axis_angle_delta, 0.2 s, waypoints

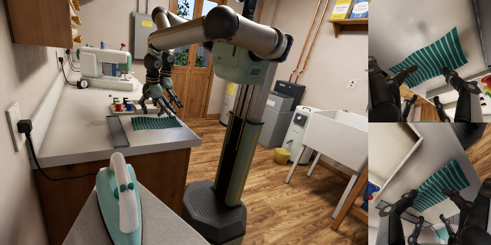R 442 -66 83, 9 12 -99, -78 62 0, 50, tips 0 -34 145, 23 103 129, 0 33 147, -23 103 129. L 518 27 78, -9 -13 -99, 79 -61 1, 50, tips 0 35 145, 23 -103 129, 0 -33 147, -23 -103 129. Base. Camera 771 838 391, -43 -82 -38, -90 42 12

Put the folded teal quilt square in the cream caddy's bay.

right position: 1.7 1.4 -1.0; rotation: 0.15 -0.07 0.99 16.9; gripper: 5.0; thumb: 0.0 0.0 0.0; index: 0.0 0.0 0.0; middle: 0.0 0.0 0.0; ring: 0.0 -0.1 0.1
left position: -1.8 0.8 -0.5; rotation: -0.15 0.09 0.98 16.7; gripper: 5.0; thumb: 0.0 0.0 0.0; index: 0.0 0.0 0.0; middle: 0.0 0.0 0.0; ring: 0.0 0.0 0.0
base: 0.0 0.1 0.0
